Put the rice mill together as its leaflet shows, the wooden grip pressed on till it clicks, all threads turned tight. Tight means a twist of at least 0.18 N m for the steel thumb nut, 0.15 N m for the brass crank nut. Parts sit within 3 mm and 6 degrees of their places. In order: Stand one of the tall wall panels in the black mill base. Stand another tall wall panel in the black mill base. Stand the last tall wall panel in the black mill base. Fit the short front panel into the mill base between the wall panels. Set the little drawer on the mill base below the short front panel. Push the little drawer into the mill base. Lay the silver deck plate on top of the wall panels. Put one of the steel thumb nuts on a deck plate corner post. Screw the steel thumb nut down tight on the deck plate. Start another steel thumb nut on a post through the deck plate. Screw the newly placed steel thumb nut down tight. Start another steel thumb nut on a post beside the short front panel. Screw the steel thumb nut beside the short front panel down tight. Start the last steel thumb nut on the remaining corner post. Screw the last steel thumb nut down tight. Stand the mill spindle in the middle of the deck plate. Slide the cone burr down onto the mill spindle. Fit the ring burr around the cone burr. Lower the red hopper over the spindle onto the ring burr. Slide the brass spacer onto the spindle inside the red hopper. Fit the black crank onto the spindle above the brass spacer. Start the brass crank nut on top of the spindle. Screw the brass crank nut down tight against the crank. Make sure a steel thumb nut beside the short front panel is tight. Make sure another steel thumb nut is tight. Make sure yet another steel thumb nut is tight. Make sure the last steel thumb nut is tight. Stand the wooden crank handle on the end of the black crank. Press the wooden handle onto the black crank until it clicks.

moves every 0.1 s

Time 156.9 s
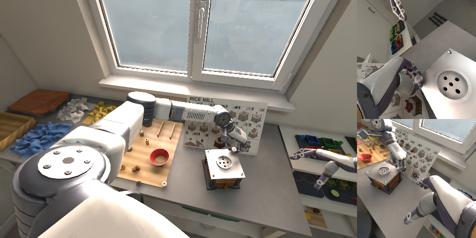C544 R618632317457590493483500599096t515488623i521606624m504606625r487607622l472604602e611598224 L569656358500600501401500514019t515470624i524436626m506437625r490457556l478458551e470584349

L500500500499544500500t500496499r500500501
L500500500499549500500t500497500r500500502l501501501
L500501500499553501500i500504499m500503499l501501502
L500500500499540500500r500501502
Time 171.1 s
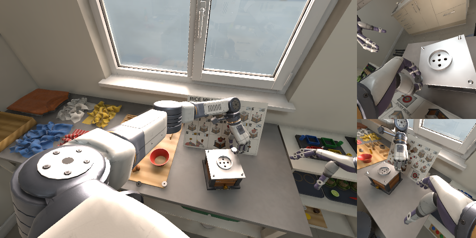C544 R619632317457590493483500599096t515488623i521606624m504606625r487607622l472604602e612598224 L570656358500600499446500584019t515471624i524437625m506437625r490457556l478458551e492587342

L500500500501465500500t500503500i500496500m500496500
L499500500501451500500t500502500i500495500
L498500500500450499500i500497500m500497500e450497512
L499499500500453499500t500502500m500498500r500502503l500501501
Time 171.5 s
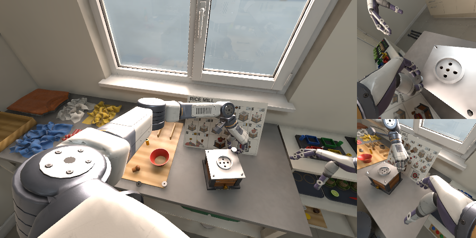C544 R619632317457590493483500599096t515488623i521606624m504606625r487607622l472604602e612598224 L570656358499600500411499546027t515474625i523432625m506433625r490457556l478458551e477587347

L500500499500457499500i500499500m500498500r500501503l501502505
L502500498500461499500r500502506l500501504e481494504
L501501498500463500500l500501503e486508498
L500500499499461500500l500500502e489525490
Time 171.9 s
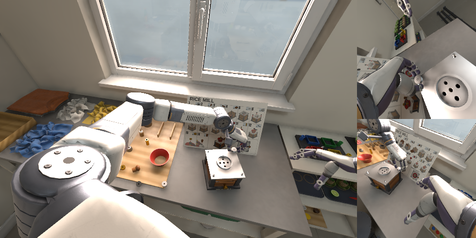C544 R619633317457590493483500599096t515488623i521606624m504606625r487607622l472604602e611598224 L570656358499600500400499495029t515476624i523431625m506431625r490459562l478460555e468585349

L500500500500457500500r500500502e493541481
L501499501501452499500r500500502l501500502
L501500501501446500500r500500502
L501499502501442500500r500500502l501500502
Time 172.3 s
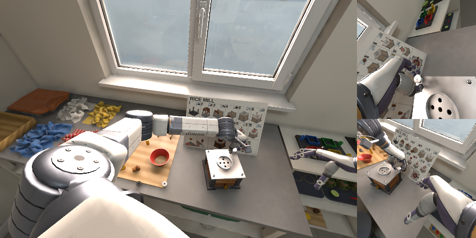C544 R619632317457590493483500599096t515488623i521606624m504606625r487607622l472604602e612598224 L570656357500600500416500447029t515476624i523431625m506431625r490459564l478460557e468598342

L501500501500439500500
L501501501501441500500
L500501500501458501500r500501501l500500501
hold
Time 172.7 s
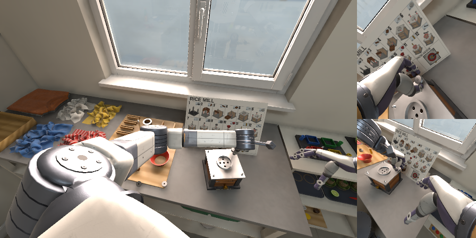C544 R619632317457590493483500599096t515488623i521606624m504606625r487607622l472604602e611598224 L570656358501600500481500402029t515476624i523431625m506431625r490459566l479461559e481607334

L499500500500495501500
hold
hold
L500500500500501501500t500494500i500504500m500504500
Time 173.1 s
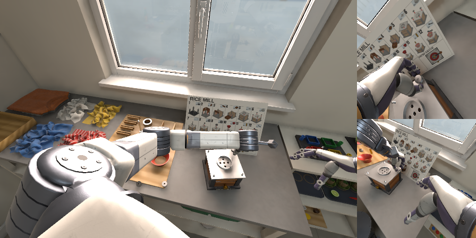C544 R619632317457590493483500599096t515488623i521606624m504606625r487607622l472604602e612598224 L570656358500600500485500401029t515476624i523431625m506431625r490460566l478461560e482607333

L501500500500502501500
L500500500500502500500m500504500
L500500501500502500500t500496500i500504500m500504500
L499500501500502500500t501492498i500503499m500503499r500500499
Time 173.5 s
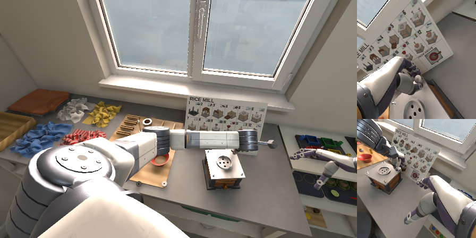C544 R619632317457590493483500599096t515488623i521606624m504606625r487607622l472604602e612598224 L570656358500600500483500401021t515471625i523436625m506435625r490460566l478461560e482607333

L500500501500506500500t503476491i499510497m500510496r500500497l501500498
L500501500500521500500t504464483i498515494m500515492
L500500501500538500500t503466484r500500497l501500497
L499500501500550500500t503467484i498515494m499515493r500500497e463481520
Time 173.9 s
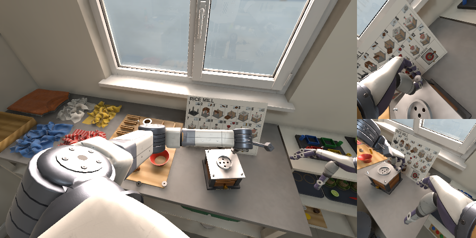C544 R619632317457590493483500599096t515488623i521606624m504606625r487607622l472604602e611598224 L570656358499600500460500408016t517468624i523438624m507436624r490460563l479460557e476605336

L499500501499554500500t502467485i498514495r500500497l501500498
L500500501499553500500t501469486m499514494r500500497l500500498
L500500501499552499500t499473488i498513496m500512495r500500497l500500498
L500500500500549499500t497474489i498512496m500511495l500500498e492473516
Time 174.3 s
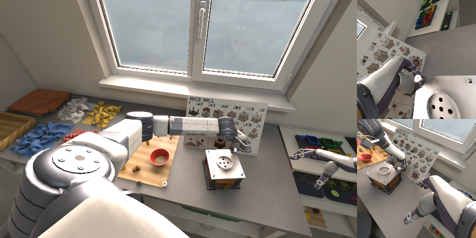C544 R619633317457590493483500599096t515488623i521606624m504606625r487607622l472604602e612598224 L570656358499600500415499447016t519468624i523437625m506437624r490460560l479460555e466597343

L500500500500545499500t495476490m500509496r500499497l500499498
L501499500500537499500t494478491i499512496l500499498
L501499499500522499500t492478491m501508497l500499498
L502499498t494478491i499514496r500499499
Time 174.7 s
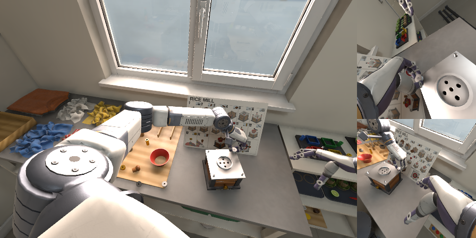C544 R619633317457590493483500599096t515488623i521606624m504606625r487607622l472604602e612598224 L570656358500600500400500501015t519467624i524435625m505439624r490460557l478459552e467590346

hold
L502499497499501500500
Lr500498499l500499499
hold
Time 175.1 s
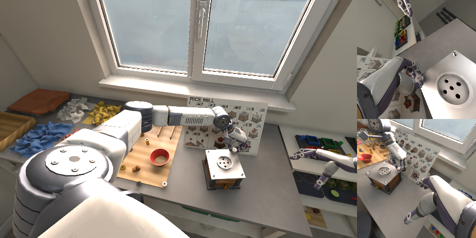C544 R619632317457590493483500599096t515488623i521606624m504606625r487607622l472604602e612598224 L570656359500600500400500502015t518467624i525435625m505439624r490458556l478459551e467590346

L502499497500502500500t493479492m501506497
L501499496500511500500i497513496r499499500
L501500495500522500500t493480492
L501499494500522500500m501505497
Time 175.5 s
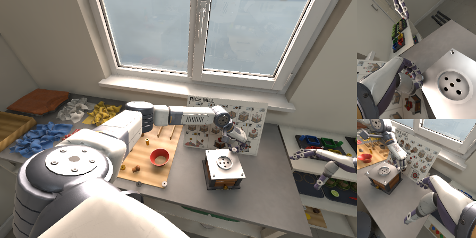C544 R619633317457590493483500599096t515488623i521606624m504606625r487607622l472604602e612598224 L569656359500600501401500514016t517468624i524435625m505439624r490457556l478458551e468591346

L501499494499513500500
Lt494477491i498515495m501506497
Lt494475490i498516494m501507497
hold
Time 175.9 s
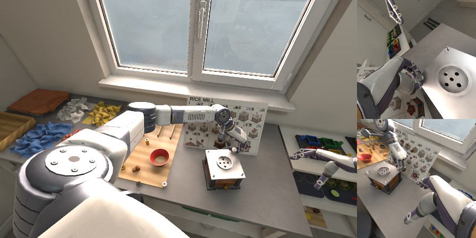C544 R619633317457590493483500599096t515488623i521606624m504606625r487607622l472604602e612598223 L570656358501600500403501524016t517468624i525435625m505439624r490457556l478458551e470591345

Lt496485495i498509497m500504498
Lt499497499i499501500m500501500
Lt500502500i500498500m500498500
Lt500504500i500496500m500496500
Lt499507500i500493500m501492500r500501501l500501501
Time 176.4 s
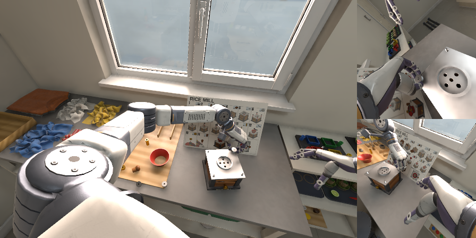C544 R619633317457590493483500599096t515488623i521606624m504606625r487607622l472604602e612598224 L570656358501600500403501524021t517471624i525433625m505436624r490457556l478458551e470591345

L500500497500501501500t499507500i499495500m501492500r500500503
Li499498500m501494501r500501504l500501504
Lt499502500r501503505l501503505
Lr500502506l501501506
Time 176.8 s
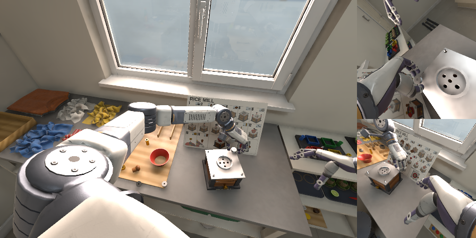C544 R619633317457590493483500599096t515488623i521606624m504606625r487607622l472604602e612598224 L570656357500600500403500525034t516478624i524429625m506429625r490458560l478460554e470591346

Lr500500504
Lr500500503l501499503
Lr500500502
Ll500500501
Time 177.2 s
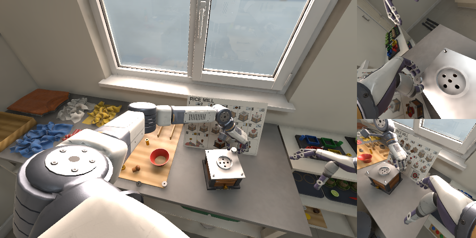C544 R619633317457590493483500599096t515488623i521606624m504606625r487607622l472604602e612598224 L570656357500600500403500525034t516478624i524429625m506428625r490459566l479460559e470591346

Ll500501501
hold
hold
L499500500
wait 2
L500500501
hold
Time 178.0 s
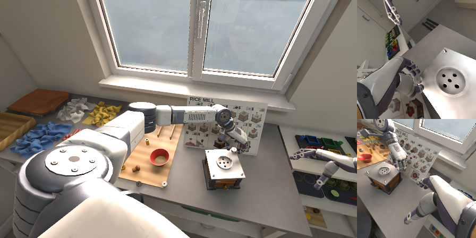C544 R619633317457590493483500599096t515488623i521606624m504606625r487607622l472604602e612598224 L569656358500600500403500525034t516478624i524429625m506428625r490459566l479461560e470591346

Lt499498500i500502500m500502500
L500500501500499500500t500494499m500503499l500500499
L501500502500497500500t500499500m500502500
L501501502500486500500t501492498i500504499m500504499r500500499
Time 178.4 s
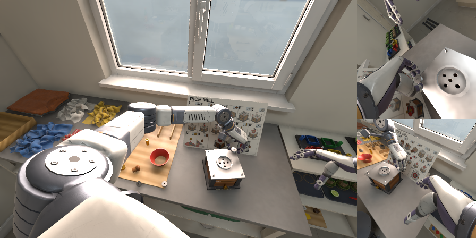C544 R619633317457590493483500599096t515488623i521606624m504606625r487607622l472604602e612598224 L570656358500600500403500524028t515474623i524430625m506431624r490459566l478461559e470591346

L501501500500472500500t500502501i500500501m500500501r500501500l501500500e487506498
L500501499500461500500t500494499i500503499m500502499r500500499e484521490
L501499499500455500500t499504502i500498501m500498501r500500501e489538478
L500499500501454500500t499503501i500499500e497541474
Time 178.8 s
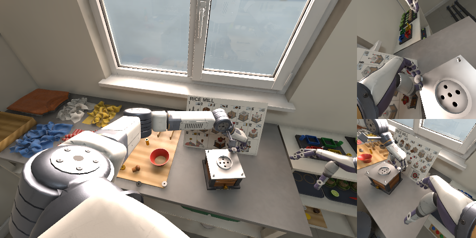C544 R619632317457590493483500599096t515488623i521606624m504606625r487607622l472604602e612598224 L570656358500600499402499480024t515472624i524433625m506432624r490460565l479461559e466598342

L500499501501467500500t500505501
L501500501501484500500t500502500
hold
L500501500500499500500
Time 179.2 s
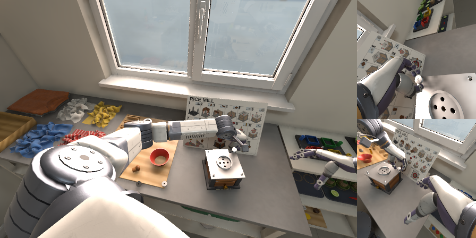C544 R619633317457590493483500599096t515488623i521606624m504606625r487607622l472604602e611598224 L570656358500600500412500452030t515476625i524431625m506431625r490460566l479461559e466605338

hold
hold
L500500500500501500500t500494500i500505500m500505500
L500500500500502500500
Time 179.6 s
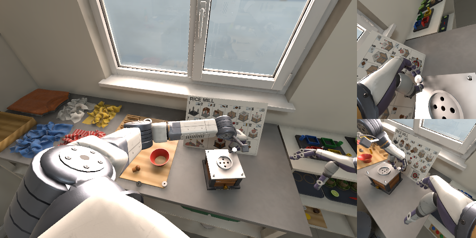C544 R619633317457590493483500599096t515488623i521606624m504606625r487607622l472604602e612598224 L570656358500600500412500452028t515475625i524432625m506432625r490460566l479461559e466605338

L500500500500503500500t500494500i500505500m500505500
L500500500500503500500t500499500
Lt501488497i499505499m500505498r500500499
L500500500500504500500t502476491i498510496m500510495r500500497l500500498
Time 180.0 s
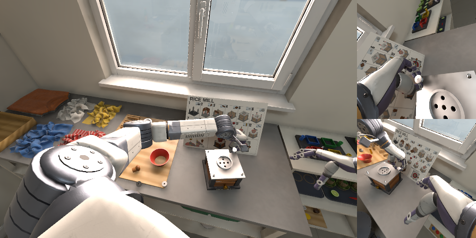C544 R619633317457590493483500599096t515488623i521606624m504606625r487607622l472604602e612598224 L570656358500600500411500455020t515471625i524436625m506436625r490460566l479461559e466604338

L500500500500515500500t503468487i498514495m499514494
L500500501500527500500t503470487m499513494r500500497l501500497
L500500501500535500500t502467485i498517494m499516493r500500497
L500499500500534500500t501464482i497520492m500517492r500500497l501499497
